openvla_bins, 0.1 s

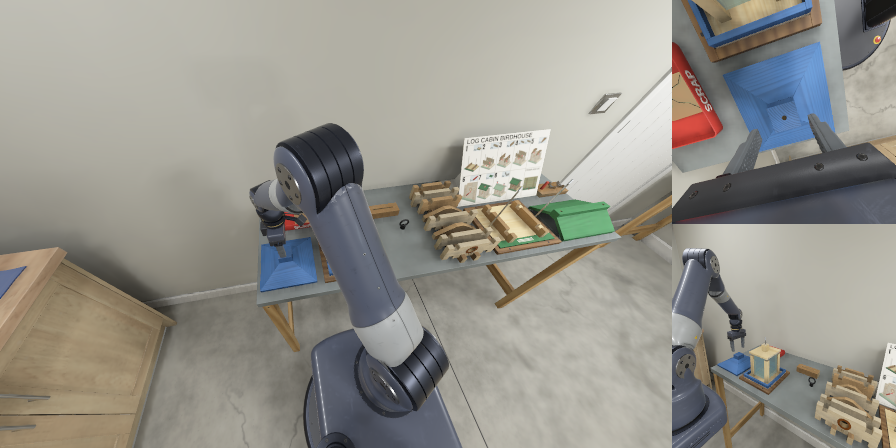R -184 70 765, 0 64 77, 19 75 -63, 69. Base. Head -12 50. Camera 756, 0 -64 -77

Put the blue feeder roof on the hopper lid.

128 131 131 128 128 128 159 128 128 128 128 128
